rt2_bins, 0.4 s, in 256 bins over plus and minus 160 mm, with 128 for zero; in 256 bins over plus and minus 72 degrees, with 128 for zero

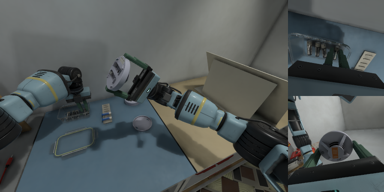R 514 73 320, -32 72 61, 26 -55 79, 99. L 681 335 24, -1 1 -100, 35 -94 -1, 17. Base. Camera 212 0 472, 79 0 -61, 0 -100 0

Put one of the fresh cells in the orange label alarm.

0 128 128 128 128 128 128 49 127 122 169 128 128 137 216 128 128 128
